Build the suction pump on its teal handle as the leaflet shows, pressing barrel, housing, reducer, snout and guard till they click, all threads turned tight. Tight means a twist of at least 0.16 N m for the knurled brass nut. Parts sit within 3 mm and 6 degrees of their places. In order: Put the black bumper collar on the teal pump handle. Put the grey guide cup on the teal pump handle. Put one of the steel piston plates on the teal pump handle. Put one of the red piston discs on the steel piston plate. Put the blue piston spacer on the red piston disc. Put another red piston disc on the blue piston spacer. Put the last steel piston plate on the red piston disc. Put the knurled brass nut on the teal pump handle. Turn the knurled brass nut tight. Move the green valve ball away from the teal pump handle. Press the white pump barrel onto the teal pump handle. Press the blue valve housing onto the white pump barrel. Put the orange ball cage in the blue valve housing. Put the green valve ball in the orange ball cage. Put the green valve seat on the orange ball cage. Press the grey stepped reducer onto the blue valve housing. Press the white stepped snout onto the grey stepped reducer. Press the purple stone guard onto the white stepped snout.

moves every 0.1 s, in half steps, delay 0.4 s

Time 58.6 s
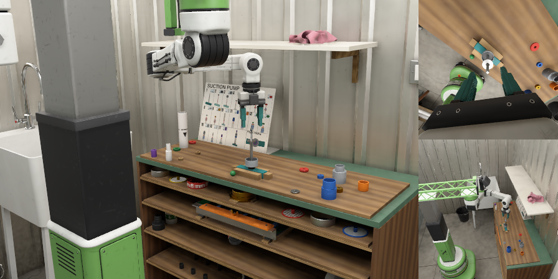C516 R533608660500600500599500517054e450548657

R577544454500460500500
R581562468500460500500
R579572494500462500500
R579572520500462500500
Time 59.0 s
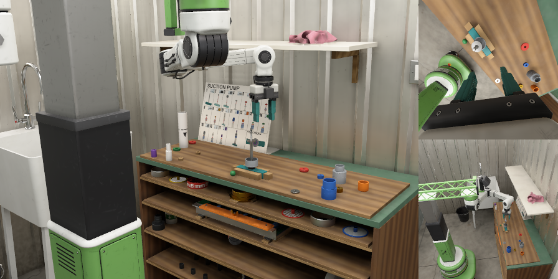C516 R544603650500600500591500541054e463548662

R574570544501460498500
R568568558501460498500e553530491
R562568565501460498500
R555568566501460498500
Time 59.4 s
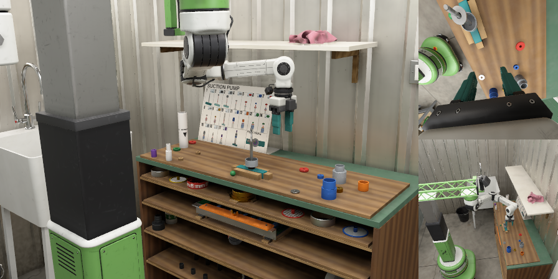C516 R560614643499600500576501565054e481557664

R544570560501462498500
R537568553501466498500
R526564543501472498500
R517558530501478498500
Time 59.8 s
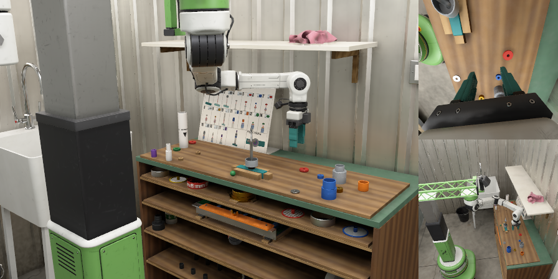C516 R575629654499600499554501584054e493565662

R508548518503486499500
R504538509e508510493
R500522504
hold
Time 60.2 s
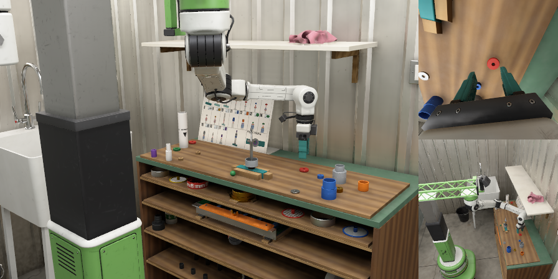C516 R583644664500600499532501595054e502571658

hold
hold
R498510499
R498522499
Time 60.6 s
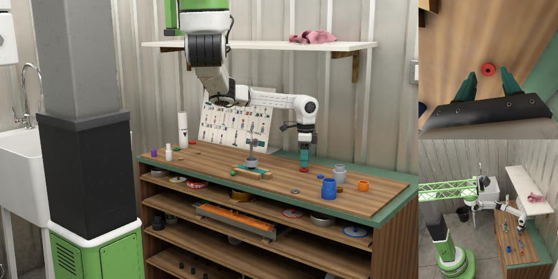C516 R584652667500600500526500597054e505574656

R498528499
R500526500
R498516499
hold
